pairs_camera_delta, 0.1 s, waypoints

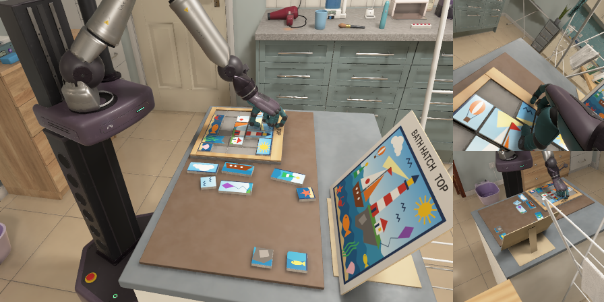R 136 -76 1044, 5 81 58, 98 7 -18, 30, tips 14 16 108, 16 78 110, 7 45 63, -10 43 56, -22 41 51. Camera 579, -5 -81 -58

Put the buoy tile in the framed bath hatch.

position x=-1 y=-9 z=-17 grip=+8 thumb thumb_x=+0 thumb_y=-5 thumb_z=+4 index index_x=-1 index_y=+6 index_z=+4 middle middle_x=+0 middle_y=-1 middle_z=+5 ring ring_x=+0 ring_y=-2 ring_z=+6 little little_x=+0 little_y=-1 little_z=+4
